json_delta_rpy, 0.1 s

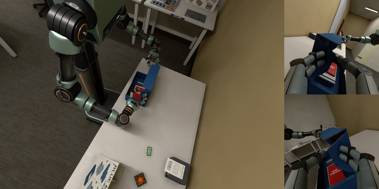R 364 -132 995, 20 97 -10, 91 -22 -34, 35, tips 0 -24 146, 12 29 146, -12 28 146. L 371 127 995, 15 -98 -10, -92 -18 34, 32, tips 0 23 145, 12 -26 145, -12 -25 146. Base. Camera 402 -589 1753, -3 51 -86, 95 29 14

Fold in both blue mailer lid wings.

{"right": {"position": {"x": 3.3, "y": -2.2, "z": 1.6}, "rotation": {"roll": 2.9, "pitch": 7.5, "yaw": 4.1}, "grip": 0.24, "thumb": {"thumb_x": 0.0, "thumb_y": 1.3, "thumb_z": 0.0}}, "left": {"position": {"x": 2.8, "y": 2.0, "z": 1.1}, "rotation": {"roll": -2.8, "pitch": 7.4, "yaw": -4.2}, "grip": 0.16, "thumb": {"thumb_x": 0.0, "thumb_y": -4.8, "thumb_z": -1.0}, "index": {"index_x": 0.0, "index_y": 4.2, "index_z": -1.0}, "middle": {"middle_x": 0.0, "middle_y": 3.5, "middle_z": -1.0}}}
